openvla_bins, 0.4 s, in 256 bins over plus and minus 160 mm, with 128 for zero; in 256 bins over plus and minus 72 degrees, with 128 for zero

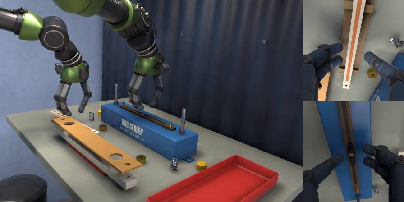R -18 7 754, -10 97 23, -76 7 -64, 31, tips 0 -25 145, 12 23 146, -12 23 147. L -240 26 793, -10 97 24, 61 -13 78, 34, tips 0 26 146, 12 -25 147, -12 -25 147. Base. Camera 313, 7 -96 -26

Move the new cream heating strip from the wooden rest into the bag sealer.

128 128 129 128 128 128 63 128 128 128 128 128 128 128 128 128 128 128 128 128 129 128 69 128 128 128 128 128 128 128 128 128 128 128 128
